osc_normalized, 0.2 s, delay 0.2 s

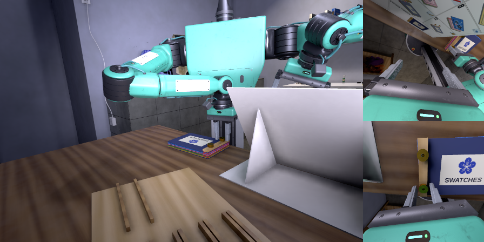R 248 -4 52, 1 0 -100, -35 -94 -1, 34. L 343 218 206, -40 -23 -89, -20 -92 33, 110. Base. Camera 1034 52 312, -94 -27 -23, -26 96 -7

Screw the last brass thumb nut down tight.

[-0.002, -0.001, 0.000, -0.002, -0.007, 0.581, 0.39, 0.000, 0.000, 0.000, 0.000, 0.000, 0.000, -1.00, 0.000, 0.000, 0.000]
